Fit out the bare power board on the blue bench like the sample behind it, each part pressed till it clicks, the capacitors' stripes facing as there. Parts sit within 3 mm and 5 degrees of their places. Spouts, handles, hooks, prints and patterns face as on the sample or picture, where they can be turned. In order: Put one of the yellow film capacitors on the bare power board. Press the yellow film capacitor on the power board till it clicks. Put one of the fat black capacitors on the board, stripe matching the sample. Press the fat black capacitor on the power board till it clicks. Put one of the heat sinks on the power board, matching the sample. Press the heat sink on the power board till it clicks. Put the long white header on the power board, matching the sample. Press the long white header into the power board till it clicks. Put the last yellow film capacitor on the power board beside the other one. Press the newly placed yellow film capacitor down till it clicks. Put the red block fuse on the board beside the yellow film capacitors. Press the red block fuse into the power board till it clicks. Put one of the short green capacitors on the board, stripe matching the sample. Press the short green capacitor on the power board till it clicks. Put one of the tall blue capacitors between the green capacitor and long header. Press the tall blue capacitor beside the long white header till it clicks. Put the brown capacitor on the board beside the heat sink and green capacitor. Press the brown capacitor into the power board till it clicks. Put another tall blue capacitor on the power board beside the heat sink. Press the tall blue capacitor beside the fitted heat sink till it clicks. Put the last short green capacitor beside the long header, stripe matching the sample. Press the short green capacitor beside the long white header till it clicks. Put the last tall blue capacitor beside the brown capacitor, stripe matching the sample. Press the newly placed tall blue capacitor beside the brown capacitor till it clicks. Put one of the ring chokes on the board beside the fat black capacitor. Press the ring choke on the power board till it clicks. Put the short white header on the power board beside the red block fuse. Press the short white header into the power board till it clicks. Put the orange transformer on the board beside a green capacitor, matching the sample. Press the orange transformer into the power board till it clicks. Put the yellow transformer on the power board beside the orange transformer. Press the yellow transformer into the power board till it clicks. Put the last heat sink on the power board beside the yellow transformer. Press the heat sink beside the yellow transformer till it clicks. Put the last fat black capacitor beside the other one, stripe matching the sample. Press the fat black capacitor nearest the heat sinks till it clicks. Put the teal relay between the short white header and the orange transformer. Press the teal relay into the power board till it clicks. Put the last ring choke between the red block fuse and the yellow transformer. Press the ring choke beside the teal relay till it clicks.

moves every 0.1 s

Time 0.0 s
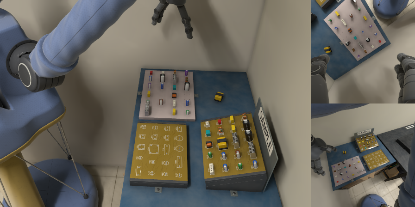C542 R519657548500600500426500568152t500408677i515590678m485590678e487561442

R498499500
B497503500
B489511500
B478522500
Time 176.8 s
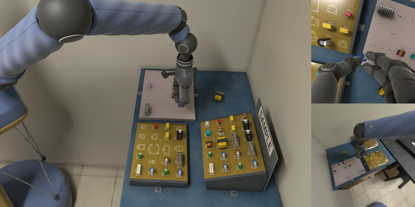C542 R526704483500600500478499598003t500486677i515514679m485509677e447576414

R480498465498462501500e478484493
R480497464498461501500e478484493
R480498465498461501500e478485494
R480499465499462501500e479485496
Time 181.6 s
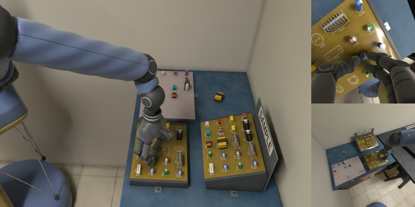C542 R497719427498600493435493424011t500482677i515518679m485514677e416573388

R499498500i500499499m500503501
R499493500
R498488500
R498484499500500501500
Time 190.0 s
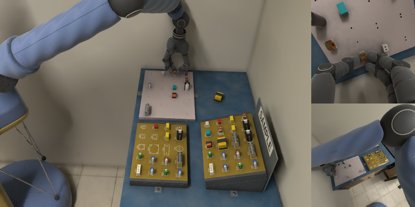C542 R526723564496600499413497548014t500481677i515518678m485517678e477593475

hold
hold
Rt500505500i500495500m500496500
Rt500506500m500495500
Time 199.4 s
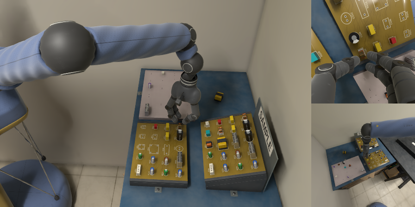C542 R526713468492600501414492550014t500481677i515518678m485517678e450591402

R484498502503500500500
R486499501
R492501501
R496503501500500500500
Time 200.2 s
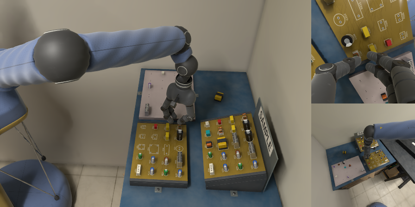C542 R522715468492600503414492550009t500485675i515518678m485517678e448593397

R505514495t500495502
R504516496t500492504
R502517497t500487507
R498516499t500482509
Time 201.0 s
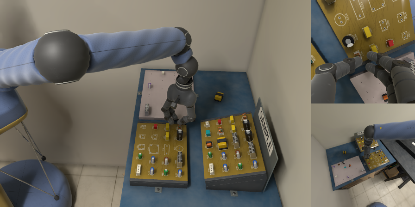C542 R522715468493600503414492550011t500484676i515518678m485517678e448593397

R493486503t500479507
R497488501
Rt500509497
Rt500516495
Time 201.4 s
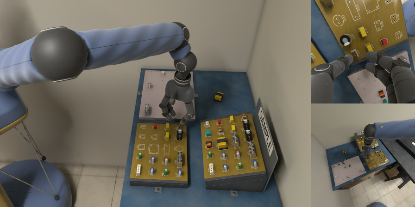C542 R521711469492600503414491550031t500464682i515518678m485517678e447591397

Rt500515495
R498497500t500508497
R498493503
R498489508
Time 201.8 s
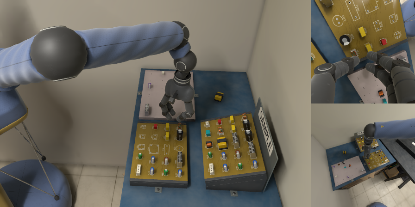C542 R520710470492600503414491550014t500480677i515518678m485517678e446591397

R497488518
R496489530
R495492542
R495495549e518494530
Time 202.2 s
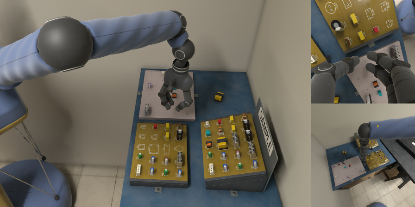C542 R519706482492600503414492550014t500481677i515518678m485517678e450588404

R494497552500500500500e519493534
R494498553
R494498554500500499500
R494498554
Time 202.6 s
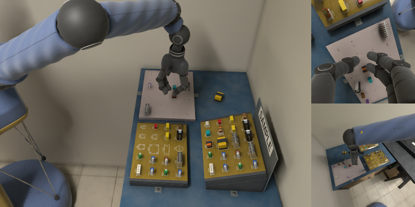C542 R517706505492600501414493550014t500481677i515518678m485517678e458584421

R494498554
R494498554501499500500
R494498555
R494498555500500500500
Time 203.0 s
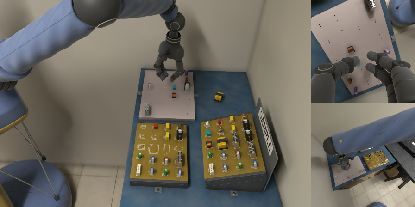C542 R515706529492600501413493549014t500481677i515518678m485517678e464580441

R494499554
R494501553
R495505551501500499500e518516536
R495510545e519520532
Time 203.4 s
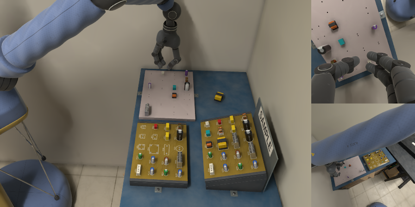C542 R513707553493600499413494549014t500481677i515518678m485517678e469581461

R496518534e518521526
R496521525e519526517
R498519512e516525507
R499515504e511517504
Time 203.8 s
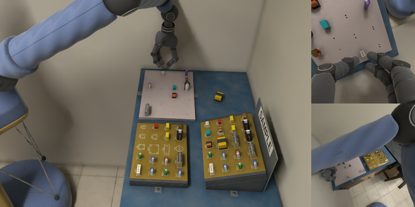C542 R512716564493600499413494550014t500481677i515518678m485517678e475589469

R499508501e506509503
R498502501500500500500e504506502
Re502504502
hold
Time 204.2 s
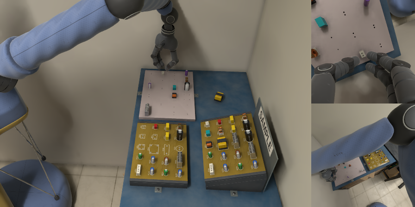C542 R512719565493600500413494550014t500481677i515518678m485517678e476591470

hold
hold
hold
R498502500
R498505499
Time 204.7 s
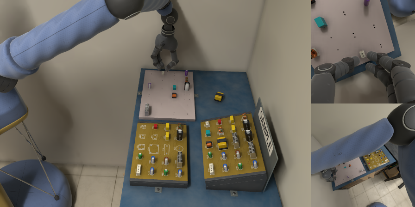C542 R512720565492600500413494549014t500481677i515518678m485517678e476591470

R499508499
R499510499
R499509500
R499506500500500499500
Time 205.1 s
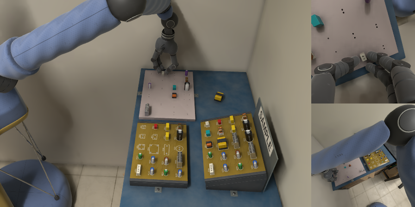C542 R512724565493600500413494549014t500481677i515518678m485517678e478593471

R498502500
hold
hold
R499499500
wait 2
Rt500504500i500495500m500495500
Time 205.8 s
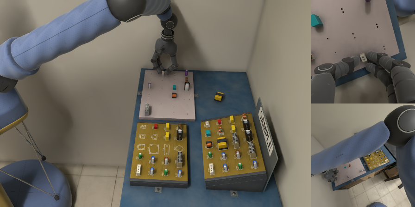C542 R512725565493600500413494549014t500481676i515518678m485517678e478594471

hold
Rt500504500i500495500m500495500
Rt500504500i500495500m500494500
Rt500499500i500499500m500495500
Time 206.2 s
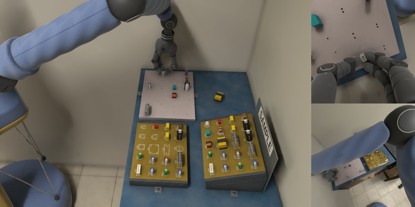C542 R512725565493600500413494549005t500485677i515513678m485511678e478594471

Rt500501500i500499500m500499500
Rt500502499i500497499m500500499
hold
Rt500503499m500499499
hold
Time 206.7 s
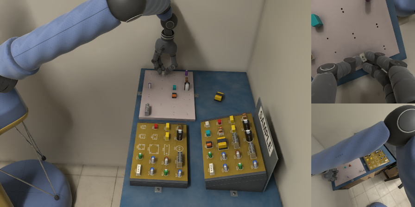C542 R512725565493600500413494549003t500485676i515513679m485509677e478594471

hold
hold
R499496500
R499493500
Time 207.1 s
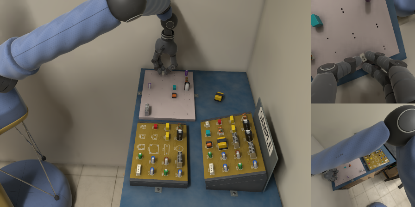C542 R512725565493600500413494549003t500486676i515513679m485509677e478593471

R498488500
R498484500
R498487500
R499493500
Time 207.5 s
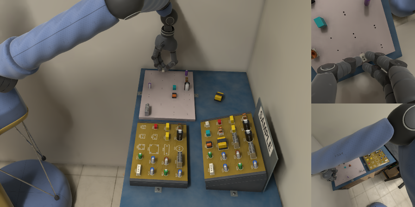C542 R512720565493600500413494549003t500486676i515513679m485509677e476591470

hold
hold
hold
R498492498
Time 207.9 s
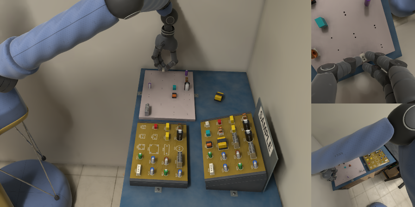C542 R512719565493600500413494549003t500486676i515513679m485509677e476591470

R497486495
R495483485
R492484474
R490487461500501501500
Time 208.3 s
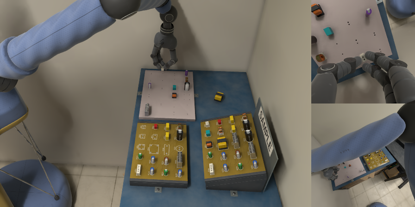C542 R510714558493600500413494549003t500486676i515513679m485509677e474588462

R488491453e496507454
R487495449499501501500e495510450
R487498448499501501500e494511451
R487498448e492513451
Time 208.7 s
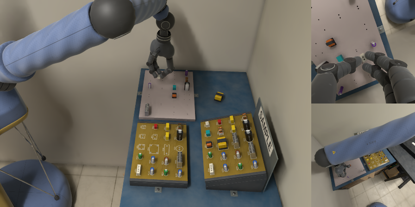C542 R506712536492600501414493551003t500486676i515513679m485509677e471591439

R486498448499501501500e490517450
R486498448i500496498e489520451
R487498449498501501500e489521453
R489498454
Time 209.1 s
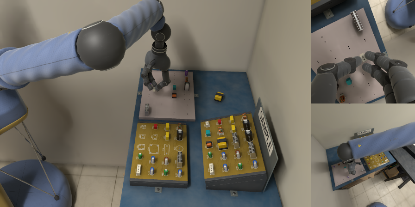C542 R500711514491600501415492552002t500486676i515513678m485509677e465600415

R490499459498501500500
R490498462498502500500
R491498466e492526470
R492499470e490516476
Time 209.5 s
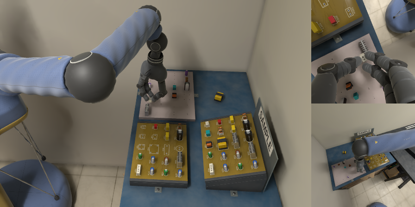C542 R497711499491600500416492553002t500486676i515513678m485509677e460612398

R492499471498500501500e485500481
R492498470e479487483
R492499469499501501500e474477485
R491500468e470469488
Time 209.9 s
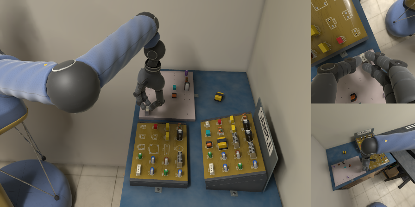C542 R494712484490599500416492554002t500486676i515513678m485509677e451607390

R491503468e469465492
R492507469e470464497
R494510477500501500500e478468504
R497512489e492484505
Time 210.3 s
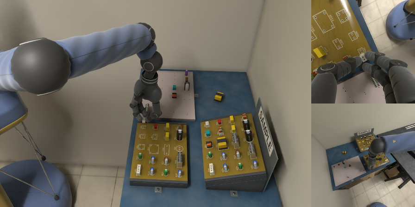C542 R491715471489599499417491555002t500486676i515513678m485509677e438592389

R499510496e500498502
R499505499
hold
R498498500
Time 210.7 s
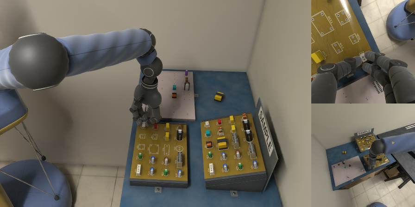C542 R491719470489599499417491555002t500486676i515513678m485509677e438591389

hold
hold
hold
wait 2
R499498501
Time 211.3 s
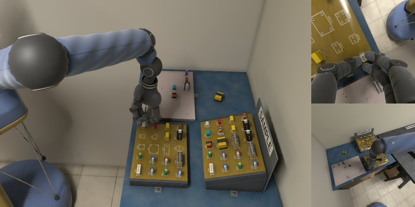C542 R491719470489599499417491555002t500486676i515513678m485509677e438591389

hold
R499499500
hold
hold
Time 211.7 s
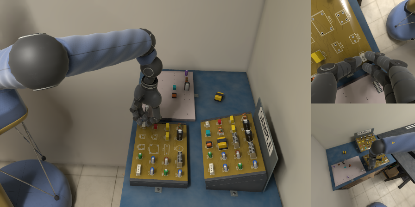C542 R491719470489599499417491555002t500486676i515513678m485509677e438591389

R498500500500499499500
R498501500500499498500
R499502500500499498500
R499503500500499499500
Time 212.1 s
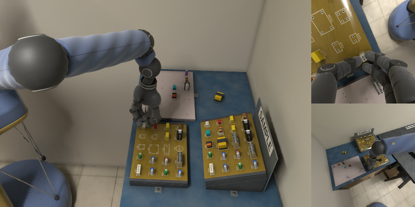C542 R491720470492600499416493554002t500486676i515513678m485509677e438591389

R498502500500496500500
R498500500500493500500
R498499500500495500500
R498500500
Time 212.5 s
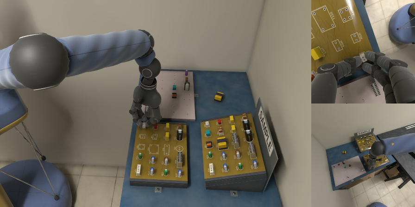C542 R491720470491600499413493548002t500486676i515513678m485509677e438591389

hold
hold
R498496500
R499494500
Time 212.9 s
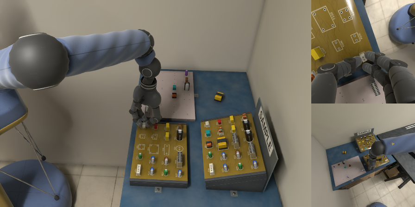C542 R491720470491600499413493548002t500486676i515513678m485509677e438591389

R499495501
hold
hold
hold
R498499499502502499500
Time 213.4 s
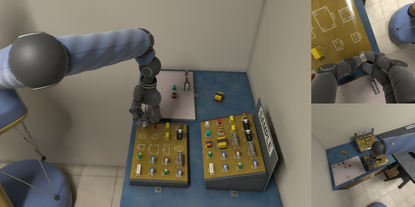C542 R491719470491600499413493548002t500486676i515513678m485509677e438590389

R497500498504504498500
R497501498503504498500
R498502500501501499500
R499501501500496500500
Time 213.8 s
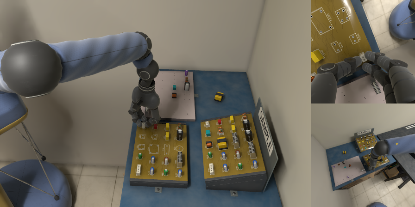C542 R490720470493600503415493552002t500486676i515513678m485509677e436592385

R500499501500493500500
R499498501500495500500
hold
hold
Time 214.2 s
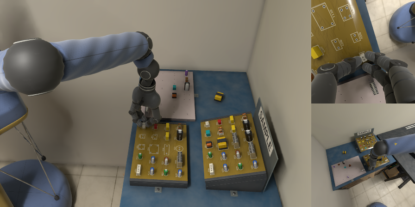C542 R490720470493600502411493545002t500486676i515513678m485509677e436592386

hold
R499495500
R499492500
hold
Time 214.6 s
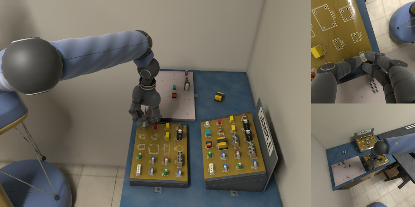C542 R490719470493600502411493545002t500486676i515513678m485509677e435591386

hold
hold
R499499500500502500500
R499499500500504500500
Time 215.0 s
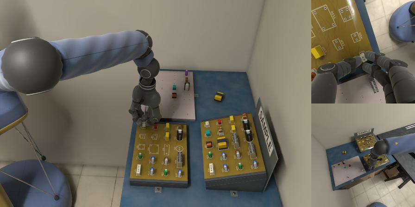C542 R491719470493600503412492547002t500486676i515513678m485509677e435591386

R498499500500505500500
R498499500500504500500
hold
R499499500501501500500
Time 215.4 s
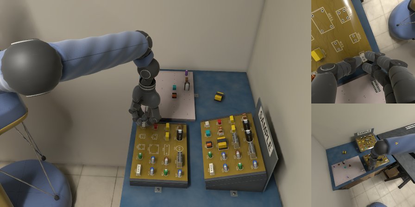C542 R490719470493600503415492551002t500486676i515513678m485509677e435592385

hold
hold
R499499500499500499500
R498500501499500498500
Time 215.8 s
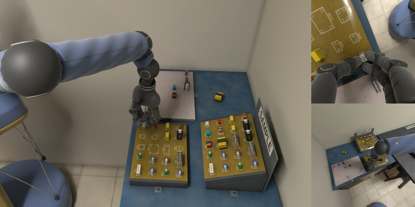C542 R491719470493600503415493552002t500486676i515513678m485509677e435592385

R498502501
R499502500
R499501500500496500500
R498499500500493500500
